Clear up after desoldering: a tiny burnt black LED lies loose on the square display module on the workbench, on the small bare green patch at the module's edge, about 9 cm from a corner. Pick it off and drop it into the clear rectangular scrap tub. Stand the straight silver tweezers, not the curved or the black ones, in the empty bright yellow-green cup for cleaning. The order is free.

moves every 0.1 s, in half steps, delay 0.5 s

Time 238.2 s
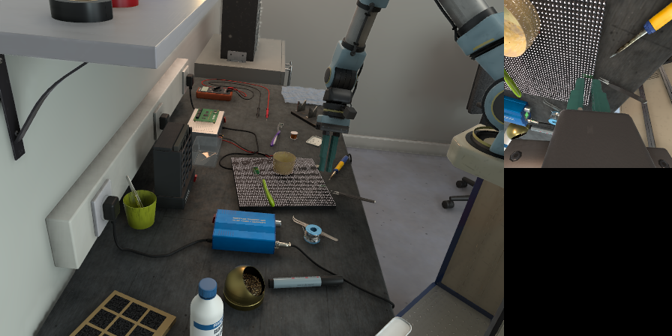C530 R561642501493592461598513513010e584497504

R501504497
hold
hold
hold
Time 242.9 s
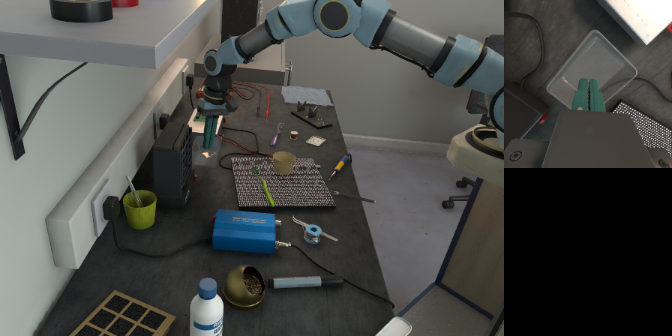C530 R478646528490599497584511553001e549535488

R502498499500500500515
hold
hold
hold
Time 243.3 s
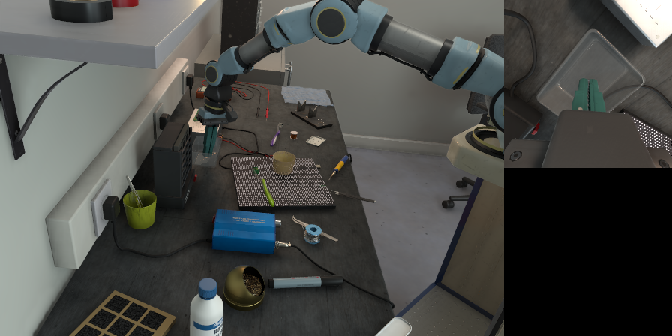C530 R478651528488599497584511553001e549537489

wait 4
R500490500
R500476500
R502452499
R503430501
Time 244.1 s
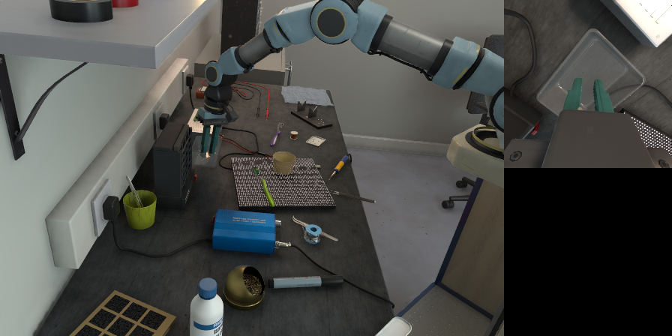C530 R478651528488599497584511553016e549537489

R503422501500500500528
R502428499
R502442499
R500460500
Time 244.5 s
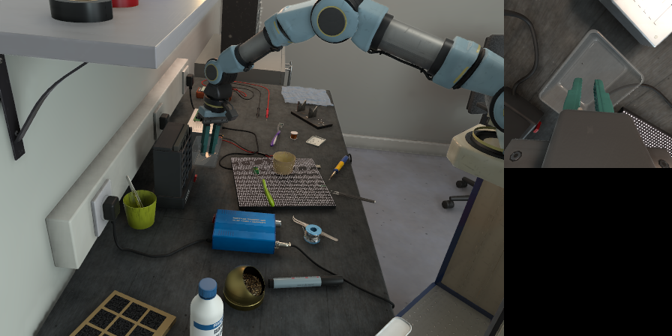C530 R478649528488599497584511553016e549536488

R500478500
hold
hold
hold
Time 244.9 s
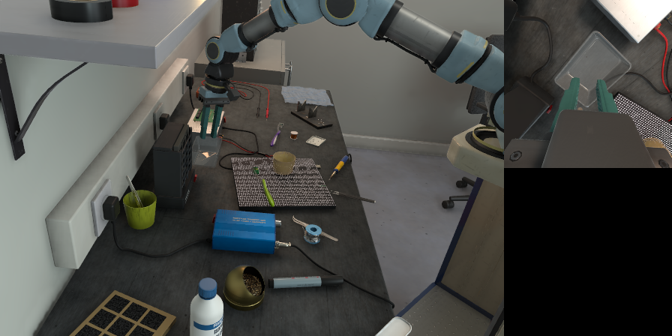C530 R478634528488599498584511553028e552526486

hold
hold
hold
hold
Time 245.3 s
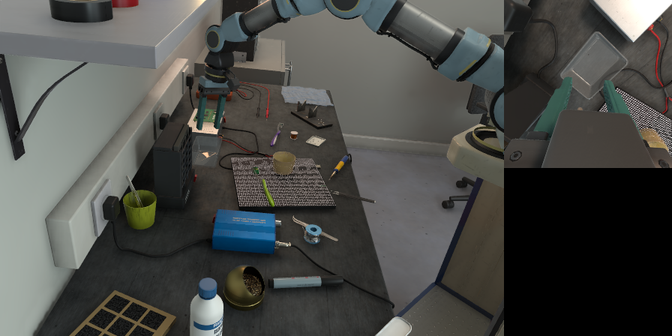C530 R478628528488599497584511553044e553523486

hold
hold
hold
hold
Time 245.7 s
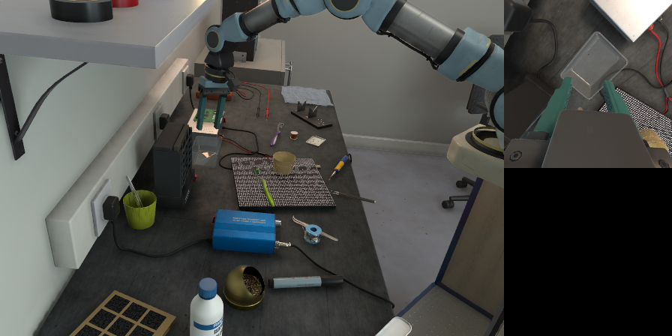C530 R478628528488599497584511553044e553524486

hold
hold
hold
hold
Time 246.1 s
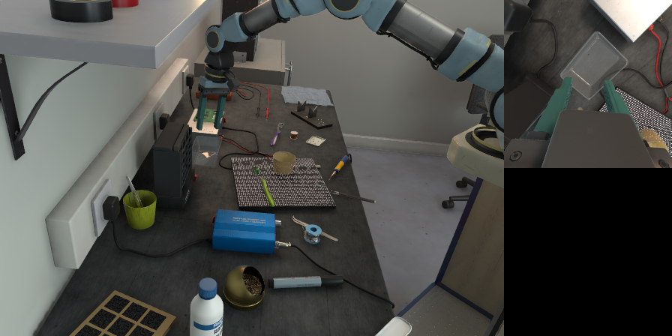C530 R478628528488599497584511553044e553524486

done
